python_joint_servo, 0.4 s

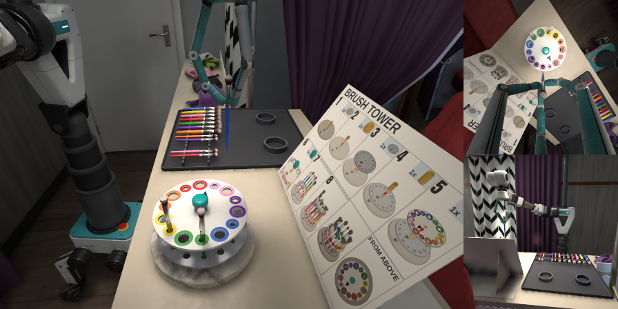R joints 121 50 -103 61 -79 106 72, 611 -385 305, 1 1 -100, -47 88 1, 5, tips 0 -6 198, 14 8 199, -4 3 199. Torso joints 328. Base. Camera 636 -796 466, -5 83 -56, 100 6 0
arm.servo_j([2.119, 0.873, -1.790, 1.057, -1.372, 1.855, 1.262])
arm.gripper.move(0.005)
arm.move_thumb(0.000, -0.006, 0.198)
arm.move_index(0.014, 0.008, 0.199)
arm.move_middle(-0.004, 0.003, 0.199)
torso.move(0.328)
base.move(0.000, 0.000, 0.000)

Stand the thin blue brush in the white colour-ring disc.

arm.servo_j([2.105, 0.870, -1.798, 0.804, -1.446, 1.822, 1.002])
arm.gripper.move(0.000)
arm.move_thumb(0.000, -0.002, 0.197)
arm.move_index(0.010, 0.005, 0.198)
arm.move_middle(0.001, -0.001, 0.197)
